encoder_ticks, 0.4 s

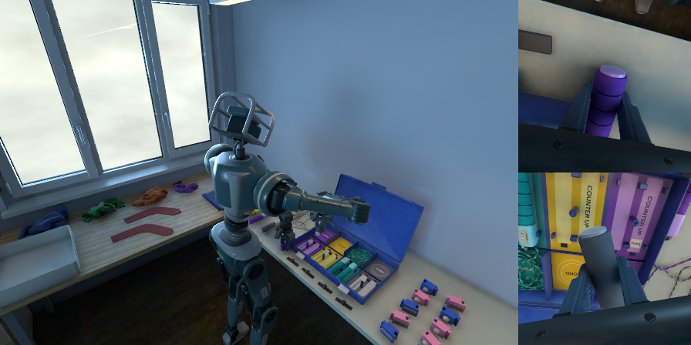R joints 78 48 -107 114 66 -66 50, 404 -178 165, 11 5 -99, -38 92 0, 30. L joints 60 2 -119 88 57 -63 103, 276 -41 12, 0 0 -100, -2 100 0, 30. Torso joints 501. Base. Camera -545 -894 1064, 54 72 -44, 80 -61 -1
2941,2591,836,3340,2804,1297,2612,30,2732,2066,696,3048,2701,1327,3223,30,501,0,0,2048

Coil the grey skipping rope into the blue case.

2941,2592,836,3341,2804,1296,2612,0,2752,2085,706,3093,2705,1308,3234,0,501,0,0,2048
